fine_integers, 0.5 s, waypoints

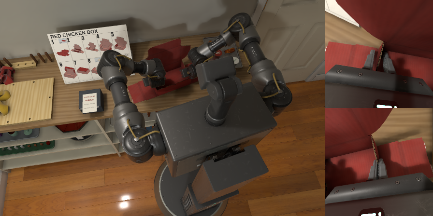R 544 -127 38, 57 3 -82, 5 -100 0, 2. L 570 84 28, 59 1 -81, 3 -100 0, 24. Base. Camera -205 249 1226, 43 -13 -90, -33 -94 -3
54444,-12732,3776,-29852,-727,-9361,240,56998,8399,2789,-29794,-450,-9752,2442,0,0,0

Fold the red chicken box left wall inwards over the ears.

54498,-12721,3736,-29883,-686,-9380,34,52902,10907,9123,-30347,-991,-10244,2443,-1,0,4
